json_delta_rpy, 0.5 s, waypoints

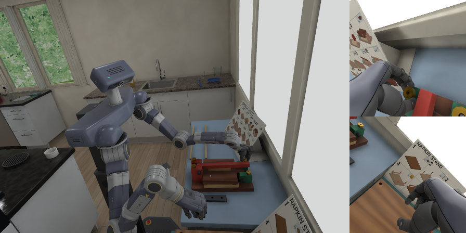R 415 -360 241, 0 0 -100, 99 17 0, 18, tips 15 24 125, 16 69 125, 7 44 74, -10 40 66, -22 39 59. L 675 116 100, 0 0 -100, -66 -75 0, 20, tips 15 -31 124, 24 -64 126, 6 -67 126, -10 -40 65, -21 -39 60. Base. Camera 486 -847 887, -18 88 -43, 98 13 -13

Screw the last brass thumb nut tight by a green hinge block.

{"right": {"position": {"x": -0.9, "y": 1.3, "z": 0.7}, "rotation": {"roll": 0.0, "pitch": -0.1, "yaw": 0.0}, "grip": 0.18, "thumb": {"thumb_x": 0.2, "thumb_y": -0.8, "thumb_z": 0.0}, "index": {"index_x": 0.0, "index_y": -0.2, "index_z": 0.0}, "middle": {"middle_x": 0.0, "middle_y": 0.1, "middle_z": 0.1}, "ring": {"ring_x": 0.0, "ring_y": -0.1, "ring_z": 0.0}, "little": {"little_x": 0.2, "little_y": 0.0, "little_z": 0.0}}, "left": {"position": {"x": -2.0, "y": 2.5, "z": 0.6}, "rotation": {"roll": -0.1, "pitch": -0.1, "yaw": -47.8}, "grip": 0.03, "thumb": {"thumb_x": 0.2, "thumb_y": -9.7, "thumb_z": -2.7}, "index": {"index_x": -1.0, "index_y": 7.1, "index_z": -2.0}, "middle": {"middle_x": 0.0, "middle_y": 6.2, "middle_z": -2.1}, "ring": {"ring_x": 0.0, "ring_y": 0.0, "ring_z": -4.7}, "little": {"little_x": 1.2, "little_y": -0.5, "little_z": -4.7}}}
